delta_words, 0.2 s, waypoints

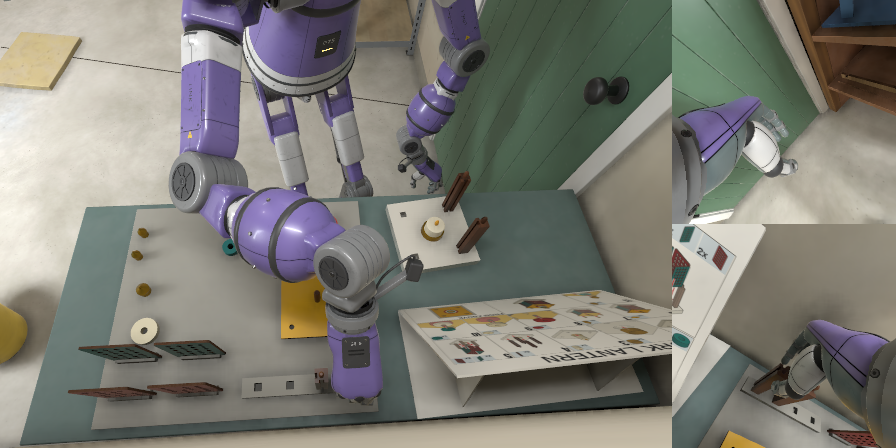R 50 612 68, -1 100 0, 7 0 -100, 18, tips 15 23 124, 15 70 126, 6 44 74, -10 40 66. L 321 1101 722, -8 100 2, -97 -8 24, 40, tips 15 -19 124, 21 -74 125, 4 -74 125, -12 -75 122. Base. Camera 1572, 2 89 46, 100 -2 0

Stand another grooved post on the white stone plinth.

R down 5t500500500i500500500m500500500r500500500 L right 0 open 1t500500500m500500500r500500500 B500500500
